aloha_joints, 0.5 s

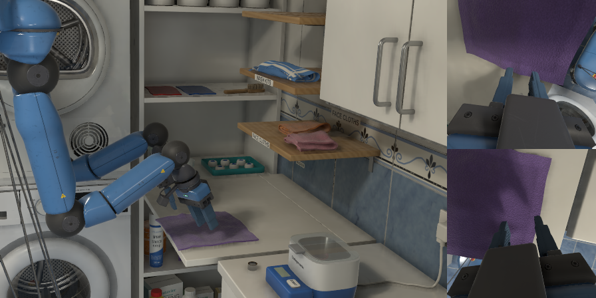R joints -7 4 117 -1 -97 -16, 525 -168 57, 42 3 -91, 35 -93 13, 43. L joints -28 10 110 -5 -102 -62, 502 19 53, 32 -6 -94, -95 -5 -32, 30. Torso joints 681. Base. Camera -9 -1657 677, 35 90 -25, 94 -35 3
[-0.481, 0.183, 1.919, -0.095, -1.778, -1.088, 0.32, -0.115, 0.073, 2.047, -0.017, -1.685, -0.277, 0.46, 0.681, 0.000, 0.000, 0.000]

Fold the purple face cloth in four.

[-0.438, 0.303, 1.773, -0.088, -1.807, -1.109, 0.32, -0.088, 0.218, 1.888, -0.006, -1.770, -0.565, 0.46, 0.681, 0.000, 0.000, 0.000]
